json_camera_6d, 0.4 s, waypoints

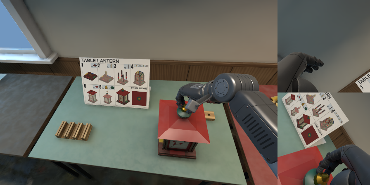R 175 58 547, 6 67 74, -45 -65 62, 17, tips 13 31 124, 25 62 125, 6 64 125, -9 40 61, -21 39 56. L -436 -167 405, 16 20 97, -16 97 -18, 96, tips 15 12 123, 21 -106 124, 4 -106 125, -13 -107 122, -28 -104 102. Base. Camera 750, -6 -66 -75
{"right": {"position": [0.175, 0.058, 0.547], "rotation": [-0.891, 0.373, -0.258, -0.450, -0.647, 0.616], "gripper": 0.017, "thumb": [0.013, 0.031, 0.124], "index": [0.025, 0.062, 0.125], "middle": [0.006, 0.064, 0.125], "ring": [-0.009, 0.040, 0.061], "little": [-0.021, 0.039, 0.056]}, "left": {"position": [-0.436, -0.167, 0.405], "rotation": [0.974, 0.126, -0.190, -0.160, 0.971, -0.178], "gripper": 0.096, "thumb": [0.015, 0.012, 0.123], "index": [0.021, -0.106, 0.124], "middle": [0.004, -0.106, 0.125], "ring": [-0.013, -0.107, 0.122], "little": [-0.028, -0.104, 0.102]}, "base": [0.000, 0.000, 0.000]}

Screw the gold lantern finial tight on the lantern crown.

{"right": {"position": [0.174, 0.057, 0.547], "rotation": [-0.977, 0.193, -0.086, -0.201, -0.727, 0.656], "gripper": 0.002, "thumb": [0.021, 0.057, 0.114], "index": [0.021, 0.049, 0.121], "middle": [0.005, 0.049, 0.120], "ring": [-0.009, 0.040, 0.058], "little": [-0.021, 0.040, 0.052]}, "left": {"position": [-0.436, -0.167, 0.405], "rotation": [0.974, 0.126, -0.190, -0.160, 0.971, -0.178], "gripper": 0.096, "thumb": [0.015, 0.012, 0.123], "index": [0.021, -0.106, 0.124], "middle": [0.004, -0.106, 0.125], "ring": [-0.013, -0.107, 0.122], "little": [-0.028, -0.104, 0.102]}, "base": [0.000, 0.000, 0.000]}
